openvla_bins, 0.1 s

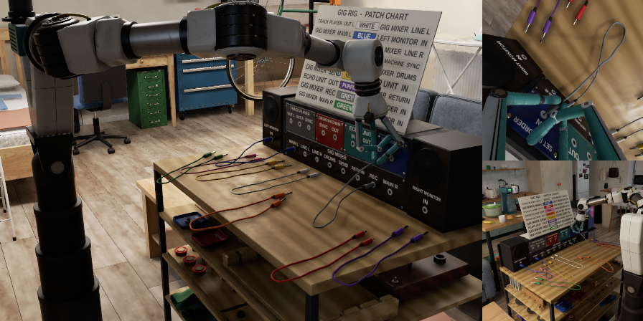R 339 20 1397, 19 90 40, -72 -15 68, 28, tips 0 -10 175, -38 -22 122, -6 5 173. Base. Camera 569, -2 -95 -31

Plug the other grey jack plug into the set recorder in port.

129 128 128 128 128 128 35 128 128 128 128 128 128 128 128 128 128 128 128
